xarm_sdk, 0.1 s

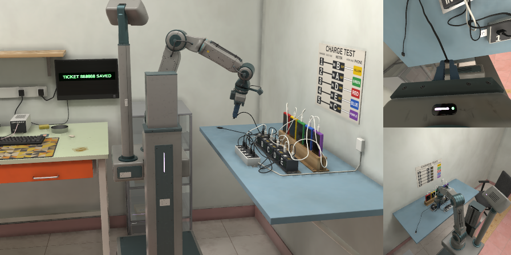R -17 -373 156, 27 14 -95, -94 26 -23, 11. Base. Camera -2159 248 670, 95 -18 -25, -19 -98 0
arm.set_servo_cartesian([-16.6, -373.0, 155.7, -166.4, 11.8, -102.9])
arm.set_gripper_position(83)
base.move(0.0, 0.0, 0.0)

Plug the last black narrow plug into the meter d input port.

arm.set_servo_cartesian([-71.2, -377.8, 168.0, -167.2, 3.5, -101.4])
arm.set_gripper_position(0)
